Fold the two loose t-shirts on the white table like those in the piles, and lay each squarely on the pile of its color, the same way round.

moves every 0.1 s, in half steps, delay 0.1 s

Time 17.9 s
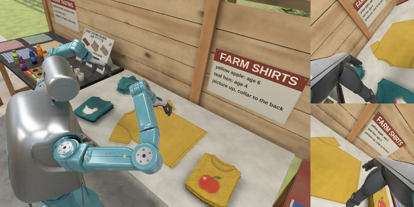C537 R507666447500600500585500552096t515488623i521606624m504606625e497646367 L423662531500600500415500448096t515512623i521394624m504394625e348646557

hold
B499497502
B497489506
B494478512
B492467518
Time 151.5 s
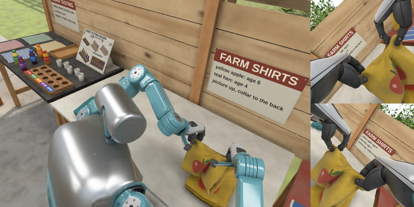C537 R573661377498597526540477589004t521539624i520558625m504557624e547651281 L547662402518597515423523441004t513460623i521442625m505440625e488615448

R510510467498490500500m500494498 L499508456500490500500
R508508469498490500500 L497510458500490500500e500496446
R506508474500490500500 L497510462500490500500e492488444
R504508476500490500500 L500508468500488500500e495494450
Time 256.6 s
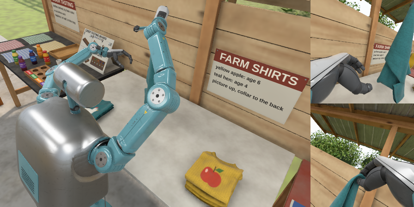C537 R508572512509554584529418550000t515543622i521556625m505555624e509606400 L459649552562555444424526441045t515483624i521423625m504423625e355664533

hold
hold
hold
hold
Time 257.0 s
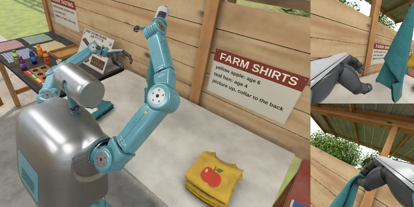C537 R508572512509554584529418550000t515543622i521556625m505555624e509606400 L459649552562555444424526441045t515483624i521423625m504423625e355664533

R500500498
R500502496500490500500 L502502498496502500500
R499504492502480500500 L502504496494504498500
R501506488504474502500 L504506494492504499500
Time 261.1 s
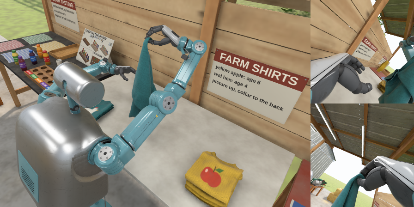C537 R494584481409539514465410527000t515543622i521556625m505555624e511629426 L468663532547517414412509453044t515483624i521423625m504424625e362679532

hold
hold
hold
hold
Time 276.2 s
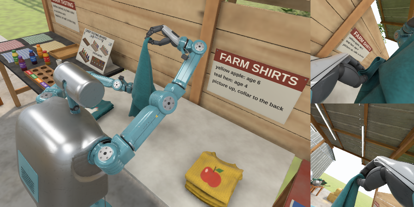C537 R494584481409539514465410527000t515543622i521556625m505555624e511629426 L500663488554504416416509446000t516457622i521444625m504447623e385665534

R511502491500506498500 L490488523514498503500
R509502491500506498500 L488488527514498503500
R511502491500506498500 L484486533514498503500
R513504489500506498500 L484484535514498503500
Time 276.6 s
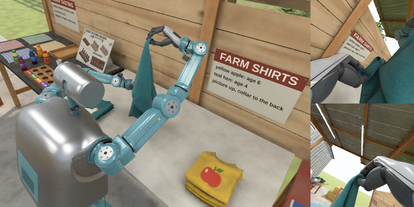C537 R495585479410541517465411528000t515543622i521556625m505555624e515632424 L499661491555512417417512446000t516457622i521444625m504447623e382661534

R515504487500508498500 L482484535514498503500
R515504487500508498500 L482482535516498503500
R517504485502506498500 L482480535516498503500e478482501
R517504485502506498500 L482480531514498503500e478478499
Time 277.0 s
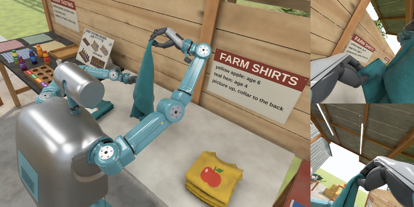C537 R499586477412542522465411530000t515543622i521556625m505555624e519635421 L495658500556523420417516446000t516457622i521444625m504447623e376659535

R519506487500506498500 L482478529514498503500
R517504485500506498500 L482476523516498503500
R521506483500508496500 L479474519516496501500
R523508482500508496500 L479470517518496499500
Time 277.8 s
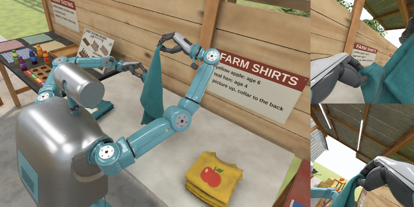C537 R508589470417547532465413535000t515543622i521556625m505555624e526639413 L486647510560542432420528447000t516457622i521444625m504447623e367648533

R533514478500510494500 L481446515520494501500
R534514476498510494500 L483446511520494499500
R533514478498508494500 L483446509520494499500e487462487
R531516480498508494500 L484446507520494499500
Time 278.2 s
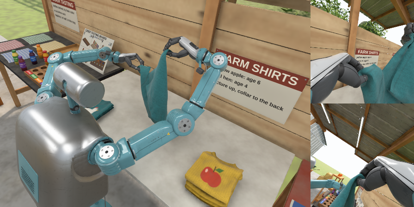C537 R515592466422550537463415538000t515543622i521556625m505555624e529640408 L482636513563552442422536449000t516457622i521444625m504447623e364641531

R529516480500510494500 L490448503522494499500
R525516480500510494500 L494450500520494499500
R523516482498510494500 L496450496518494499500
R521516487498508494500 L498450494518492497500
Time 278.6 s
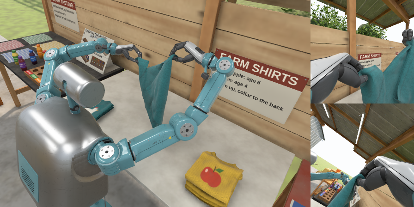C537 R522595462427554542463417541000t515543622i521556625m505555624e531642403 L480625515566559453425544451000t516457622i521444625m504447623e362634529

R521518487498508494500 L497450492518490497500
R521520485498510494500 L497448490518490497500
R521522485498510494500 L497446488518492497500e501462480
R519520487500508494500 L499446488518492497500e503460478
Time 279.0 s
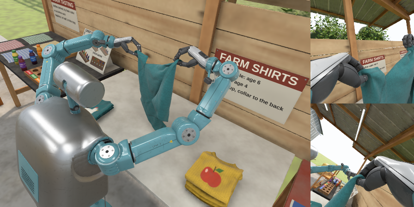C537 R526599459432558546462419545000t515543622i521556625m505555624e533644399 L480615513569563465429552453000t516457622i521444625m504447623e363627526

R517520489500508494500 L499448488518490497500
R517520489498510496500 L497452488516490497500
R515518489498510496500 L497456488516492497500e511484491
R513514491498508494500 L499462490518492497500e516494497
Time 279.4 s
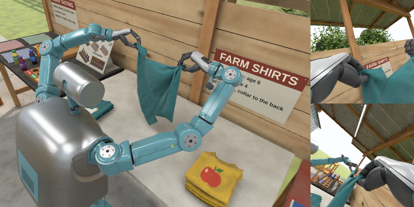C537 R530603457437560549462421548000t515543622i521556625m505555624e535647395 L479605512572565476433559455000t516457622i521444625m504447623e363619521

R508510493498508494500 L499472492518490497500e516496499
R506508494500508494500 L500478494516490497500
R504504496500506496500 L500488494510494497500
L500496498
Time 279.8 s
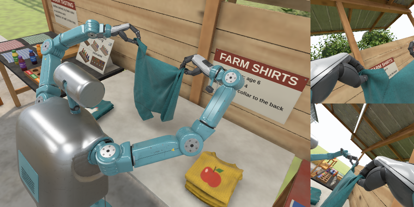C537 R533606455443563553462423552000t515543622i521556625m505555624e536649391 L479597510575566491437566459000t516457622i521444625m504447623e366618520

hold
hold
hold
hold
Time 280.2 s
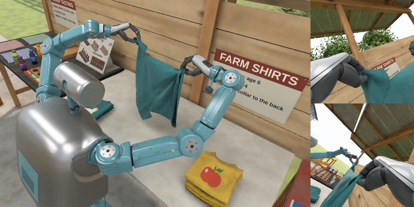C537 R533607455444564553462424552000t515543622i521556625m505555624e536649391 L479597510575565493438567459000t516457622i521444625m504447623e366618520

hold
hold
hold
hold
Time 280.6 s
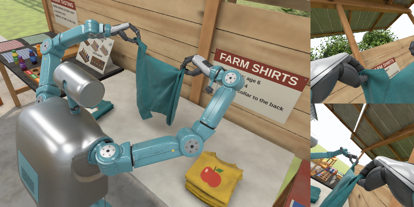C537 R533607455444564553462424552000t515543622i521556625m505555624e536649391 L479597510575565493438567459000t516457622i521444625m504447623e366618520

hold
hold
hold
hold
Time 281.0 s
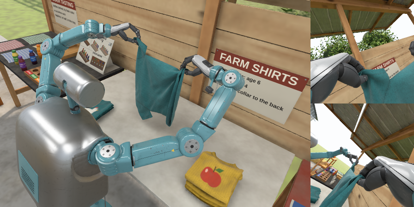C537 R533607455444564553462424552000t515543622i521556625m505555624e536649391 L479597510575565493438567459000t516457622i521444625m504447623e366618520

hold
hold
hold
hold
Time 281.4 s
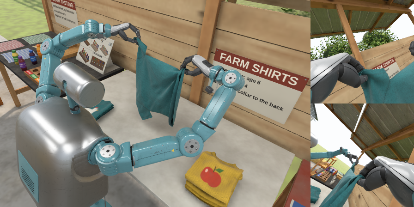C537 R533607455444564553462424552000t515543622i521556625m505555624e536649391 L479597510575565493438567459000t516457622i521444625m504447623e366618520

hold
hold
hold
hold
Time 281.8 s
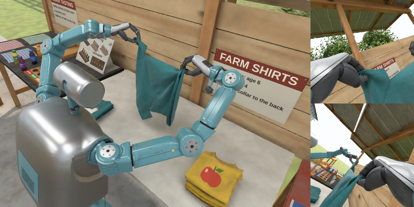C537 R533607455444564553462424552000t515543622i521556625m505555624e536649391 L479597510575565493438567459000t516457622i521444625m504447623e366618520

hold
hold
hold
hold
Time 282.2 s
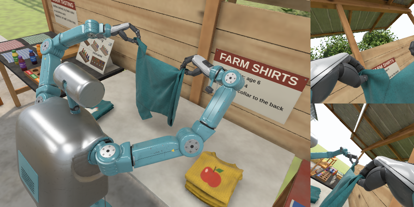C537 R533607455444564553462424552000t515543622i521556625m505555624e536649391 L479597510575565493438567459000t516457622i521444625m504447623e366618520

hold
B499500500
B494499500
B485495500
B474491500
R497498492 L497496492 B464488500
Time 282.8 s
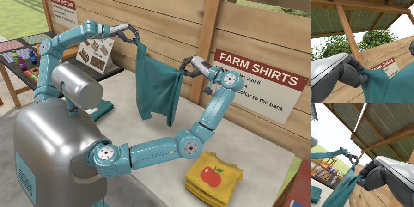C537 R531607451444564553462424552000t515543622i521556625m505555624e535649388 L478597507575565492438567459000t516457622i521444625m504447623e365618517

B455485500
B448483500
B443481500
B440480500
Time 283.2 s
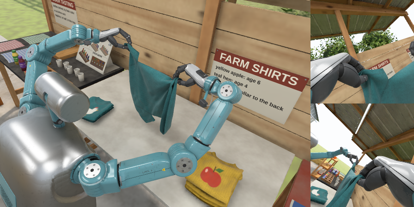C537 R522607431444564553462424552000t515543622i521556625m505555624e527649370 L469597486575565492438567459000t516457622i521444625m504447623e357618499

R500500500 B438479501
B438479501
B439480500
B443481500
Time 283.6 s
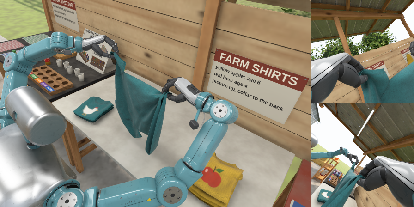C537 R512607408444564553462424552000t515543622i521556625m505555624e515649344 L458597463575565493438567459000t516457622i521444625m504447623e345618473

B448483500
B455485500
B462488500
B471491500
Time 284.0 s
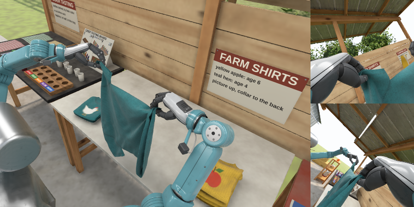C537 R502606385444564553462423552000t515543622i521556625m505555624e505649321 L448596440575565493438567459000t516457622i521444625m504447623e335618451

B481494500
hold
hold
hold
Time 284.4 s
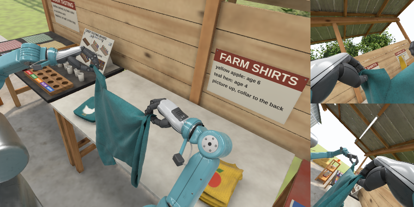C537 R498606376444564553462423552000t515543622i521556625m505555624e501649313 L444596431575565493438567459000t516457622i521444625m504447623e331618442

hold
hold
hold
hold
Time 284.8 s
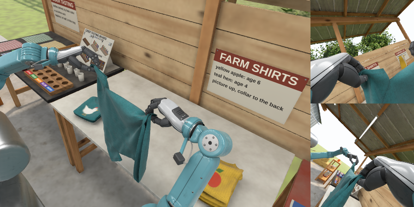C537 R498606377444564553462424552000t515543622i521556625m505555624e502649313 L445596432575565493438567459000t516457622i521444625m504447623e331618443

hold
hold
hold
hold
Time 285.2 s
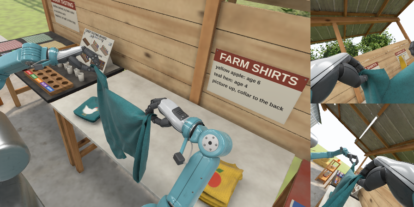C537 R498607377444564553462424552000t515543622i521556625m505555624e502649313 L445597432575565493438567459000t516457622i521444625m504447623e331618442

hold
hold
R496512502498502498500 L498512502500498502500
R494526506496506496500 L494524506500496506500e499512508
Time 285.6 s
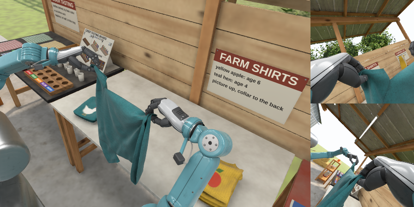C537 R498607377444564553462424552000t515543622i521556625m505555624e502649313 L445597432575565493438567459000t516457622i521444625m504447623e331618442

R493538509496506494500 L493536509501496508500e499520514
R491546509496506494500 L493542511499496508500
R491552509496506494500 L491548513498496506500
R491556511494506494500 L489552513501496508500
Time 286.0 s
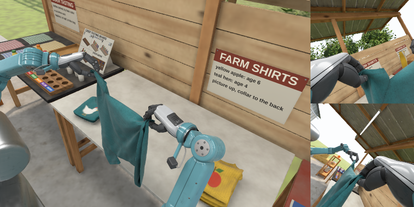C537 R497614379449567553462427556000t515543622i521556625m505555624e503655310 L443604434572569495436564457000t516457622i521444625m504447623e330621445

R489560513494506494500 L487556513501496508500
R487564515496506496500 L487560515501496508500
R487568513496506496500 L489562517499496508500
R489570513494506494500e500536468 L489564515499496508500e480520507
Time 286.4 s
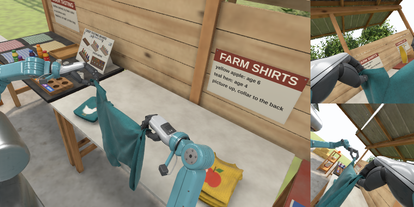C537 R494629382454571553462430561000t515543622i521556625m505555624e504664305 L440617437568573497434560455000t516457622i521444625m504447623e327625447

R489570513494506494500 L489566515501494508500e482518505
R489570515496506494500 L487564515500494506500e482520505
R489568515496506494500 L489564515500496506500
R491568513494506494500 L491564515501496508500
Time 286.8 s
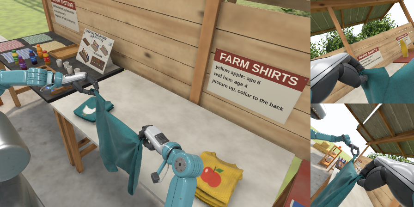C537 R492644385460575552462434565000t515543622i521556625m505555624e503671299 L438631441565576500433557453000t516457622i521444625m504447623e323630448

R491564511494506494500 L493562513499496508500
R493562511496508494500 L495560512499496508500
R493558511496506496500 L495558510499496508500
R495558510494506496500 L497556512499496508500
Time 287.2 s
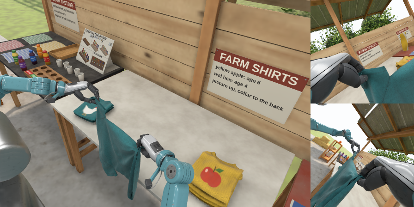C537 R491658387466579551463439570000t515543622i521556625m505555624e502677294 L436644443560580501431553450000t516457622i521444625m504447623e321635450

R495560510492506495500 L499556512499498508500e498512504
R495562510492506495500 L499558514499498508500
R495562512494506494500 L499558512499498508500
R497562512494506494500e495512486 L499560514499496508500
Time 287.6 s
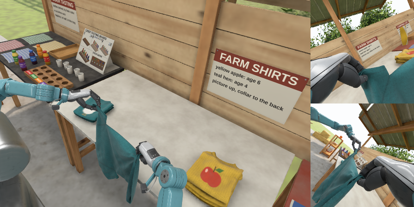C537 R490669389470582548464443574000t515543622i521556625m505555624e501681291 L436655446556583501429549449000t516457622i521444625m504447623e321639451

R497562512494506494500e495510488 L501560514499496508500t502486494
R497560510494506494500e495512492 L501560514499498508500
R497560512494506494500e496514496 L503558516499498508500
R499558512492506495500 L505556518499496508500
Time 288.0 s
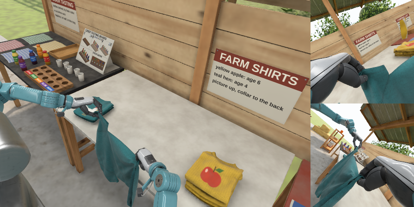C537 R489684392476586546466449578000t515543622i521556625m505555624e499684289 L435670449551586501428543447000t516457622i521444625m504447623e322643453

R501554512494506494500 L505554516498496506500
R501550512494506494500 L505552514498498506500
R503546512494506494500 L507550516499498508500e514510505
R503542512494506494500 L511548517499498508500e518506505
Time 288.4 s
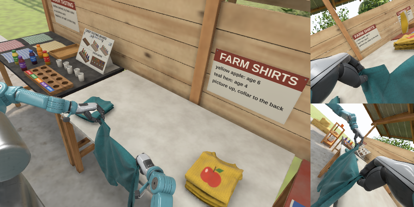C537 R489695395481589542467454582000t515543622i521556625m505555624e499687289 L436681452546589501427539444000t516457622i521444625m504447623e324647454

R505536510494506494500 L511544515499496508500e520506505
R505532512492506495500 L513542515499496508500e524506504
R509526513494504496500 L515536517498498506500
R511522513496502498500 L517534519498498506500
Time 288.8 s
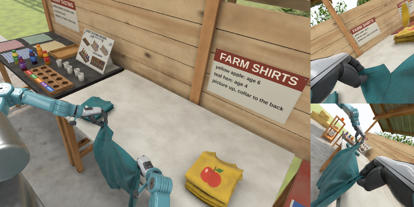C537 R490702397486591539469459586000t515543622i521556625m505555624e498688290 L438690455541591501426534442000t516457622i521444625m504447623e328648455

R515520517496502498500 L520534523498498506500
R517518519496502498500 L524532524498498506500
R522516523496502498500 L528530528499496508500
R522516525496502498500 L530528530
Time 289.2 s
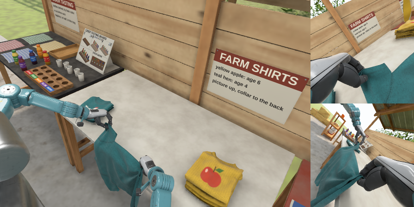C537 R494707401487593535470462588000t515543622i521556625m505555624e498689295 L443698461536593500425529441000t516457622i521444625m504447623e334650456

R524514526496502498500 L530528532500498506500
R524512526496502498500 L530526534499498508500
R524512526496502496500 L532524534499498508500e544496497
R524512526494502496500 L530522534498496506500e544500497
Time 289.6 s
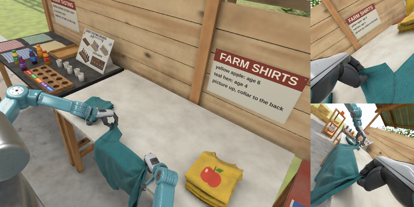C537 R499710406489594533470466589000t515543622i521556625m505555624e498690302 L450704468531595500424524439000t516457622i521444625m504447623e343651456

R524510526 L530518532500496506500e540500495
R522508527496502498500 L528516530500498506500e540500493
R522508525 L526514528
R524508526 L526516530
